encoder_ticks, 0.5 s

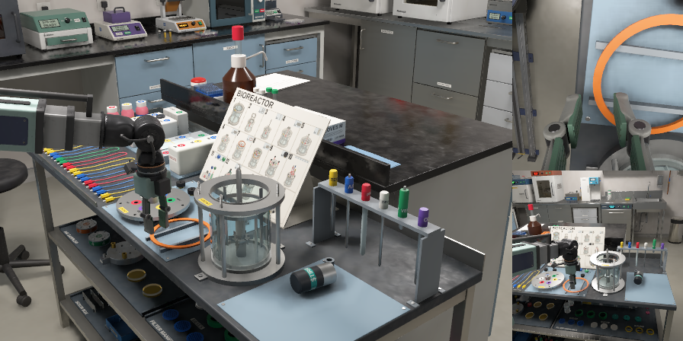R joints 22 80 39 39 0 -80 59, 543 -194 847, 0 0 -100, 99 16 0, 31. Torso joints 681. Base. Camera -18 -1361 1501, 55 75 -38, 80 -60 -2
2293,2955,39,39,2051,1141,2718,31,681,0,0,2048

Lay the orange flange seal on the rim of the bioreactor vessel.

2295,2911,43,43,2051,1184,2717,31,681,0,0,2048
